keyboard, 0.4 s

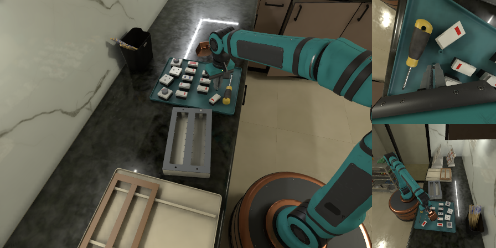R 124 659 664, 0 100 0, -92 0 -38, 7. Base. Camera 692, -2 82 57, 100 3 0

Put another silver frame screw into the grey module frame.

> r15 x7
